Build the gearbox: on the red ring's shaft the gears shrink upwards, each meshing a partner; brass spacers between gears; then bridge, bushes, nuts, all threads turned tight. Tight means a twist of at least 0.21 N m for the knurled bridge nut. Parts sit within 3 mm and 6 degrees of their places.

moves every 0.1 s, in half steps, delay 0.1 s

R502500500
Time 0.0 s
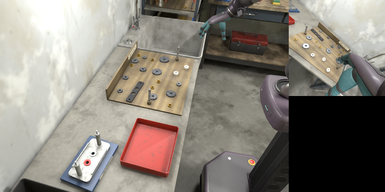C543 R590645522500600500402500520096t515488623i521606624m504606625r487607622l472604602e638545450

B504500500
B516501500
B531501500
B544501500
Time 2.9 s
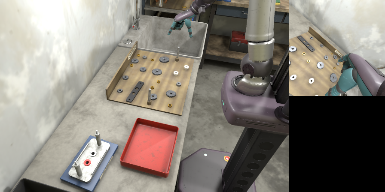C543 R548645529500600500402500520070t515489623i515603624m506544575r490540567l479539561e596545457

R489484479500496500500t500514501i500485497
R477488459498488500500t500512498i500487488
R468498440496478498500t500510493i501488484
R455514421494468498500t500512485i501489488
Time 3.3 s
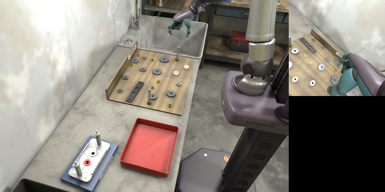C543 R544643523500600499401501513041t515506622i516581613m506544575r490540566l479539559e597544454

R446526409492462499500t500510485i501490494
R441536400492460499500t501510490i501491499
R439542396492458499500t501511496i501495500
R439548394492458499500t501509498i500497500
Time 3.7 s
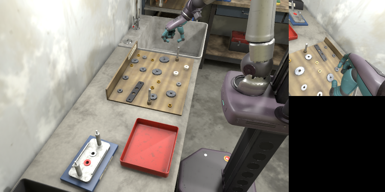C543 R534649505503600495401502488021t516520607i517569608m506544575r490540566l479539559e595545454

R437550396492458499500t500502499i501494498m500500499r500500499
R439554398492458499500t500496500i500499500m500499500r501500500
R439556398492458499500t500501500
R441560398492458499500t501505499i501496499m500500499r500500499
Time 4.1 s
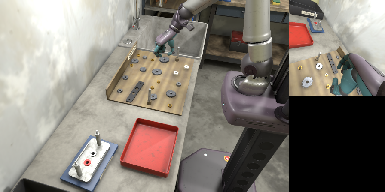C543 R522659486506599491407502462018t517522607i517567608m506543574r491540566l479539559e587548458

R441562400492460499500t501514495i502487494m500500497r499500497l500500498
R446562407492462499500t500501500i499501500m500501500r499500500l500499500
R450560415492466499500i499506502m500500502l500500501
R459558428494472500500m500500502r500500502
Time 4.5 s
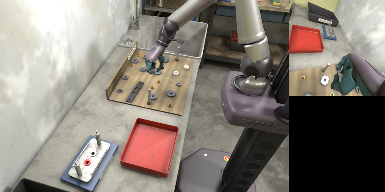C543 R512671469511599488419501441011t517528606i518565607m506544574r490540565l479539559e575554463

R468554442496478500500t500498501
R477548459e454530509
R486540473
R495526486
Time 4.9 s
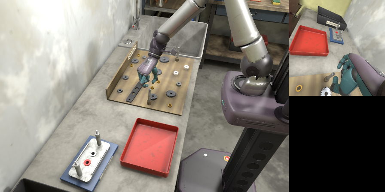C543 R507680460512598487426501433014t517526607i517567607m506543574r490540566l479539560e567559465

hold
hold
hold
hold
hold
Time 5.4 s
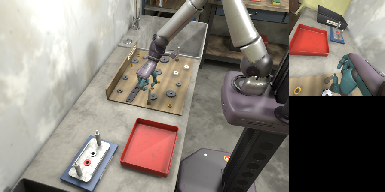C543 R507682460512598487425500433014t517526607i517567607m506543574r490540566l479539560e566560465

R502498500
R504498500
hold
hold
R502498500
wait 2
R502504502
R502512502
R504524502
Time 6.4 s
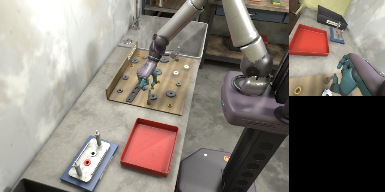C543 R507682460512598487425500433014t517526607i517567607m506543574r490540566l479539560e566560466

R502532500
R502530500
R502524500
R502516502
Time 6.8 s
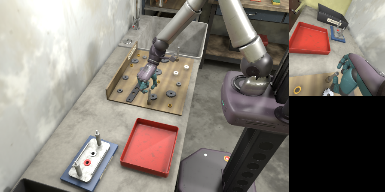C543 R507687460512598487425500433014t517526607i517567607m506543574r490540566l479539560e563563469

R502512500
R502506500
hold
hold
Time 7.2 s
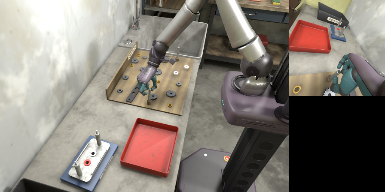C543 R507689460512598487425500433014t517526607i517567607m506543574r490540566l479539560e562564469

Rt500505500i500496501
hold
Ri500495500
Ri501494500
Rt501501500i501494500
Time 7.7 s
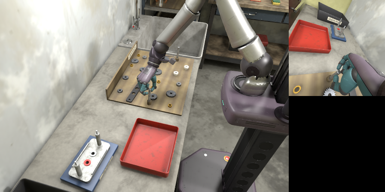C543 R507689460512598487425500433007t517531607i518563608m506543574r490540566l479539560e562564469

Rt501502500i501495500
Rt500503500i500494500
Rt500504500i501494500
Rt500500499i500498498
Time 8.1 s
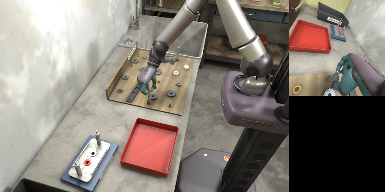C543 R507689460512598487425500433002t518533607i518556609m506543574r490540566l479539560e562564469

R504500502t501503497i501497496m500500498r500501498l500500498
Rt501506496i501495495m500500497r500500497
Ri501495497m500500497r500500497l501500497
Ri501493497m500500497r500500497
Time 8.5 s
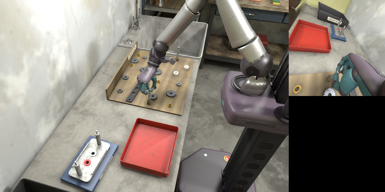C543 R507690460512598487425500433001t518534606i519556608m506543572r490540564l478539558e562564470

R502492500m500500497r500500497l501501498
R502486500m500500497r500500497l501500498
R502476500m500500497r500500497l500500498
R502470498
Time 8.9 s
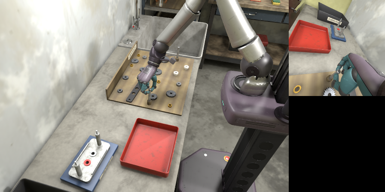C543 R507688460512599487425500433001t518534606i519556608m506544568r490540560l479540555e563563469

R502458500m500500497r500501497l500500498
R502450500
R502440500m500500497l500501498
R502438500500498500500
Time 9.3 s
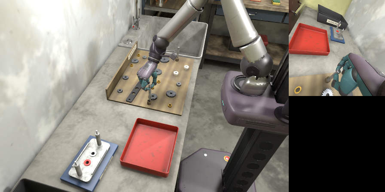C543 R507681460512599487425500433001t518534606i518556608m506544565r490541557l479540553e568559465

R502442500m500501498r500501499l500501499
R502450500
R502468500
Rt499505497m500501500r499502499l500501499
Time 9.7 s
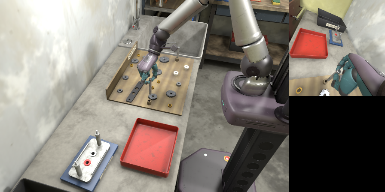C543 R507671460512599487426500433002t518534606i518556608m506544563r490542556l478541552e572555461

hold
R502498500
hold
R502496498
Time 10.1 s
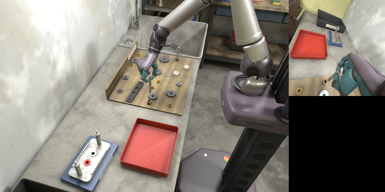C543 R507670460512599487426500433002t517534606i518556608m506545563r490543556l478542551e572555461

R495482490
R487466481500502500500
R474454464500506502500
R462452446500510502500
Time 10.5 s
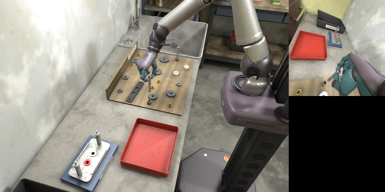C543 R506666458512598487426500433002t517534606i518556608m506545563r490543556l478542551e574553458

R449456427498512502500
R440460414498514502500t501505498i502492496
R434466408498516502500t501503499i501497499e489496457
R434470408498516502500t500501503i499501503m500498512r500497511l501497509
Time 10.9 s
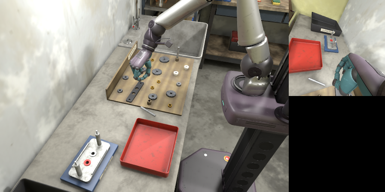C543 R496659444510599486421499439000t518538604i520550605m506545563r490543556l478542551e574551451

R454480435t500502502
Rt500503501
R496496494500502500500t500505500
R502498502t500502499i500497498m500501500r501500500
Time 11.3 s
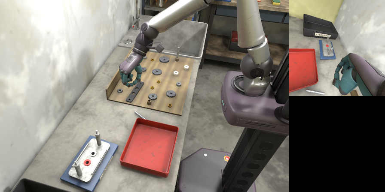C543 R488656434508598485417498444000t517540606i519552608m507543574r490540566l478539559e573551448

Ri501496498m500500498r500500497l500500498
R502498500r500500498l501500498
Rt500500499i500500499m500500498r500500498
Rt500494501i499508500m499500500r500500501l501500500
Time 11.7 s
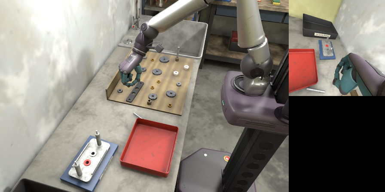C543 R488656434509598485417499444000t517539606i519551608m507543572r490540564l479539558e573551447

Rt500489501i498515500m500500502r500500502l500500502
Rt500488501i498514500m500500502
Rt500492501
Rt500497499
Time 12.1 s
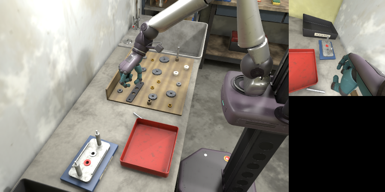C543 R488655434509598485417499444013t517527607i517566608m506543574r490540566l479539560e573551447

Rt500499499
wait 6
R504512504502496502500t500501500i500499500
R508528505506490504500t500503499i500497499m500500499r500500499l500500499
R510550507506488506500t500501500i500499500m500500501r500500499l500500499
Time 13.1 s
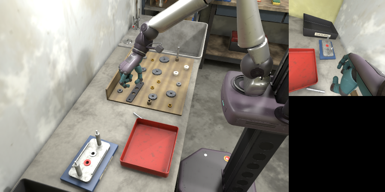C543 R488658434508599486418499442013t517527606i517566607m506543574r490540566l479539559e572552448

R512566507506490506500t500503499i500497499m500500499r500500499
R513584509506490506500t501500500i500499500m500500501r500500501l500500501
R517600511506490506500t500500501i500500501
R517612513506490506500t500499501i500501501
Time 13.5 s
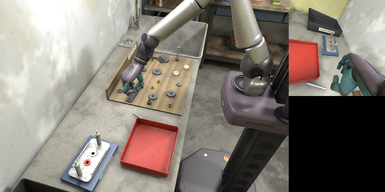C543 R490672436506599491423499437010t518529606i518565607m506543574r490540566l478539560e565556454

R519618513506490506500
R517616511506490506500e446564558
R515608511506490506500e450566557
R513592509506490504500e459564553
